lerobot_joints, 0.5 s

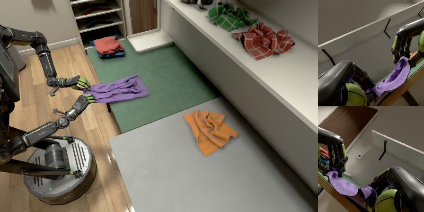R joints -21 10 -18 106 -43 14 46, 399 -50 853, 71 41 -57, 49 28 82, 1, tips 17 41 123, 22 57 125, 4 57 125, -13 52 122, -28 53 109. L joints 43 42 -112 106 -78 -66 127, 397 56 849, 71 -41 -57, -49 29 -82, 0, tips 16 -40 123, 20 -57 125, 4 -55 125, -12 -50 122, -28 -52 110. Torso joints 476. Base. Camera 398 -1005 1803, 28 59 -76, 90 -43 0
{"right_j1.pos": -21.1, "right_j2.pos": 10.4, "right_j3.pos": -17.8, "right_j4.pos": 106.0, "right_j5.pos": -43.2, "right_j6.pos": 14.0, "right_j7.pos": 46.0, "right_grip.pos": 1, "right_thumb_x.pos": 17.0, "right_thumb_y.pos": 41.1, "right_thumb_z.pos": 122.6, "right_index_x.pos": 22.0, "right_index_y.pos": 57.5, "right_index_z.pos": 125.5, "right_middle_x.pos": 3.7, "right_middle_y.pos": 56.9, "right_middle_z.pos": 124.6, "right_ring_x.pos": -12.6, "right_ring_y.pos": 51.6, "right_ring_z.pos": 121.6, "right_little_x.pos": -27.7, "right_little_y.pos": 53.5, "right_little_z.pos": 109.4, "left_j1.pos": 42.9, "left_j2.pos": 42.0, "left_j3.pos": -112.1, "left_j4.pos": 105.7, "left_j5.pos": -77.5, "left_j6.pos": -66.0, "left_j7.pos": 127.1, "left_grip.pos": 0, "left_thumb_x.pos": 15.7, "left_thumb_y.pos": -40.5, "left_thumb_z.pos": 122.6, "left_index_x.pos": 20.0, "left_index_y.pos": -56.5, "left_index_z.pos": 125.3, "left_middle_x.pos": 4.3, "left_middle_y.pos": -55.1, "left_middle_z.pos": 125.3, "left_ring_x.pos": -12.4, "left_ring_y.pos": -49.9, "left_ring_z.pos": 121.6, "left_little_x.pos": -27.9, "left_little_y.pos": -51.9, "left_little_z.pos": 109.5, "t1.pos": 475.8, "forward.pos": 0.0, "left.pos": 0.0, "turn_left.pos": 0.0}

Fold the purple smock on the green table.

{"right_j1.pos": -31.4, "right_j2.pos": 17.2, "right_j3.pos": -22.1, "right_j4.pos": 122.0, "right_j5.pos": -44.2, "right_j6.pos": 3.4, "right_j7.pos": 46.6, "right_grip.pos": 0, "right_thumb_x.pos": 18.1, "right_thumb_y.pos": 60.4, "right_thumb_z.pos": 114.2, "right_index_x.pos": 20.4, "right_index_y.pos": 43.0, "right_index_z.pos": 119.4, "right_middle_x.pos": 4.4, "right_middle_y.pos": 51.2, "right_middle_z.pos": 121.9, "right_ring_x.pos": -12.6, "right_ring_y.pos": 51.8, "right_ring_z.pos": 121.6, "right_little_x.pos": -27.7, "right_little_y.pos": 53.4, "right_little_z.pos": 109.4, "left_j1.pos": 41.0, "left_j2.pos": 47.2, "left_j3.pos": -114.4, "left_j4.pos": 122.1, "left_j5.pos": -73.4, "left_j6.pos": -68.9, "left_j7.pos": 113.6, "left_grip.pos": 0, "left_thumb_x.pos": 18.0, "left_thumb_y.pos": -60.7, "left_thumb_z.pos": 113.5, "left_index_x.pos": 19.7, "left_index_y.pos": -41.6, "left_index_z.pos": 119.4, "left_middle_x.pos": 4.6, "left_middle_y.pos": -48.1, "left_middle_z.pos": 122.1, "left_ring_x.pos": -12.4, "left_ring_y.pos": -50.3, "left_ring_z.pos": 121.5, "left_little_x.pos": -27.9, "left_little_y.pos": -50.9, "left_little_z.pos": 109.5, "t1.pos": 476.1, "forward.pos": -0.1, "left.pos": 0.0, "turn_left.pos": 0.0}
